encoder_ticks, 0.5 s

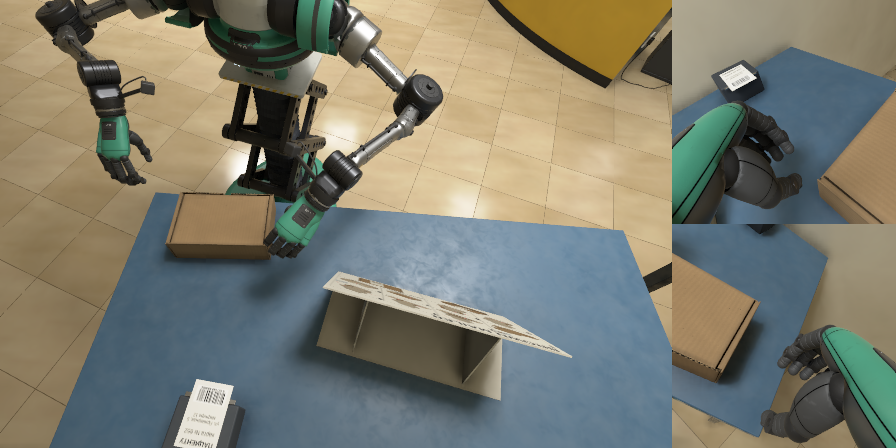R joints 76 55 -67 119 61 -72 51, 493 -112 936, -11 12 -99, 97 25 -8, 50, tips 15 15 125, 21 79 125, 4 80 125, -12 80 122, -28 82 109. L joints 42 65 -31 101 84 -52 18, 561 266 932, 1 -44 -90, -98 15 -9, 22, tips 15 -28 125, 21 -65 125, 4 -65 125, -12 -66 122, -28 -67 110. Torso joints 229. Base. Camera 902 487 1631, -51 -13 -85, -31 95 4
2911,2668,1282,3397,2747,1228,2623,50,15,15,125,21,79,125,4,80,125,-12,80,122,-28,82,109,2529,2793,1697,3196,3002,1454,2252,22,15,-28,125,21,-65,125,4,-65,125,-12,-66,122,-28,-67,110,229,0,0,2048

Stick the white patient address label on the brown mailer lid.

2911,2670,1282,3397,2747,1228,2623,50,14,14,124,21,80,125,4,80,125,-12,80,122,-27,82,109,2529,2793,1697,3198,3001,1454,2254,22,15,-28,125,21,-66,125,4,-64,125,-13,-65,122,-28,-67,110,229,32,64,1871
